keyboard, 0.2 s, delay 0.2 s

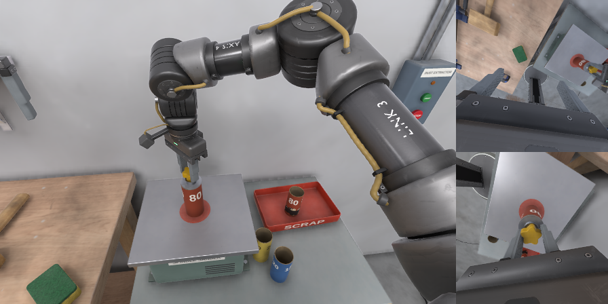R -102 401 435, 0 100 0, -70 0 72, 35. L -389 172 315, 0 100 0, 93 0 37, 110. Base. Camera 754, 0 61 79, 100 0 0

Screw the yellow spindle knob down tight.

R> d1 w1 e23 x9
